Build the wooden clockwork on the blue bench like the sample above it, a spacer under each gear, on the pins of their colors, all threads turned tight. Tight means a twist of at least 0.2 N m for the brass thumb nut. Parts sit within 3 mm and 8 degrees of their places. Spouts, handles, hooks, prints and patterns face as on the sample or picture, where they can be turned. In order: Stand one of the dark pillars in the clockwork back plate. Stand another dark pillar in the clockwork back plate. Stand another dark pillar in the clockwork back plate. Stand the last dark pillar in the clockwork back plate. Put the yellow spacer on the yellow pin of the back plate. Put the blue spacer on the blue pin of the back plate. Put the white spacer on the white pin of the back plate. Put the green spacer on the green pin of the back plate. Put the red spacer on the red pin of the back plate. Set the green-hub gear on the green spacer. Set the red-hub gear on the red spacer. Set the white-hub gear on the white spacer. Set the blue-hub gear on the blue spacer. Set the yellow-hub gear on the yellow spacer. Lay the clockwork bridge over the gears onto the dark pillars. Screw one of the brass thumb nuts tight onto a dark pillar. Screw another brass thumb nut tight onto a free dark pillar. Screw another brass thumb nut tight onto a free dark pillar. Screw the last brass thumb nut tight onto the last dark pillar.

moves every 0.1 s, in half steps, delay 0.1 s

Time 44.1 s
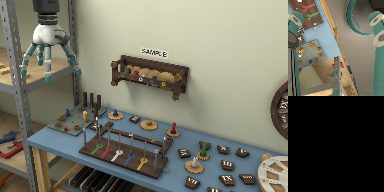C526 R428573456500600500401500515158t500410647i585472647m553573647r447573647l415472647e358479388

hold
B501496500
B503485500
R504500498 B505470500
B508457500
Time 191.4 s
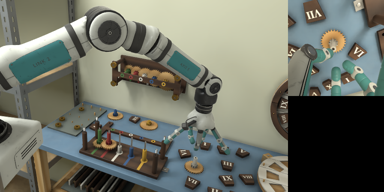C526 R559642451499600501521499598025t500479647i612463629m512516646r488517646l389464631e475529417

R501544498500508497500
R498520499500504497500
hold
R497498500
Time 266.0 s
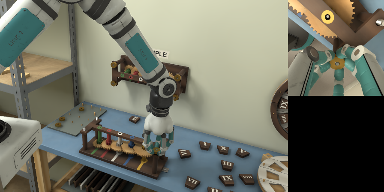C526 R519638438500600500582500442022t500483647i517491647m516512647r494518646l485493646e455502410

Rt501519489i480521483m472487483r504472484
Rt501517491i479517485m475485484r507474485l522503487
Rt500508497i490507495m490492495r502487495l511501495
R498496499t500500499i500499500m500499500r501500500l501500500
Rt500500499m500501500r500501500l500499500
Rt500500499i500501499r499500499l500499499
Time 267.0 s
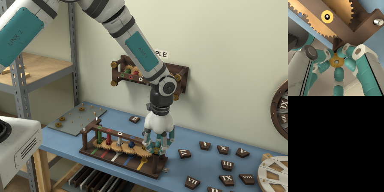C526 R519636439500600500581500442027t500480646i519491647m518514647r492520646l483493646e454500410

R467478537500482500500t500494500m499506500r494502501l493499501
R447496563500472500500i503501500m498503500r496500501
R437506580500464500500i501501500
R432508584500462500500m499501500
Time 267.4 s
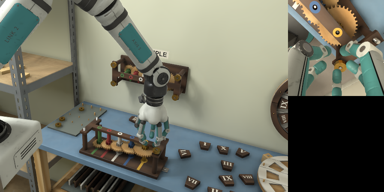C526 R512632447500600500588500453038t500473646i525491647m517521646r486522646l475491646e449498413

R433506582500462500500
R434506581502462501500r499500500
R434508581502462501500
R436506582502464501500
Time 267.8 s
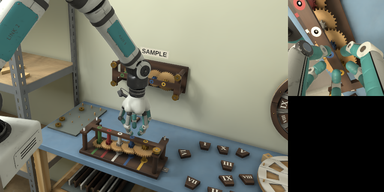C526 R498634466500600499598500481038t500473646i525492646m516522646r485522647l475491646e443498421

R434504583502464501500
R433502582503462500500
R434502581503462500500
R435502579500462500500
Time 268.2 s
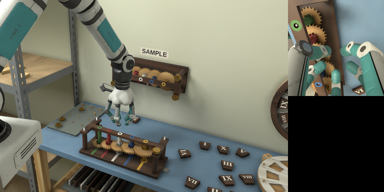C526 R483635485500600500599500510038t500473646i525492646m516522646r484522647l475491646e437500430

R436500582500462500500
R436500582502464501500
R436498582502464501500
R434496581502462501500
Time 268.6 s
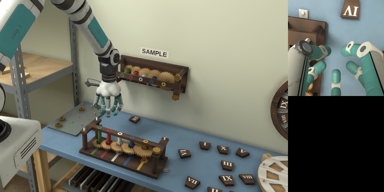C526 R468636503500600500592500538038t500473646i525492646m516522646r484522647l475491646e431503439

R434496581502462501500
R436496582500462500500
R436494582500462500500
R436492582502464501500
